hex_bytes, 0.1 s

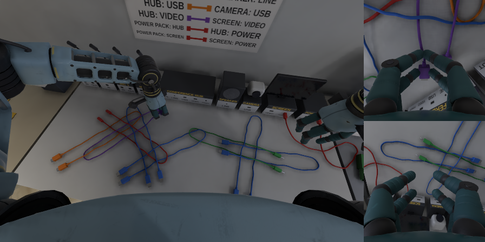R 368 378 171, 0 100 1, -100 0 0, 27, tips 18 -22 131, 19 22 131, -19 22 131, -19 -22 131. L -101 511 333, 0 100 1, -53 -1 85, 0, tips 18 4 131, 19 -8 131, -19 -15 130, -19 15 130. Base. Head 0 60. Camera 569, 0 87 50, 100 0 0

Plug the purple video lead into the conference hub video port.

800800800800800800C258008008008008008008008008008008008007BA7E07668107EA71CFEF800800800800800800800800800800800800800800800800800
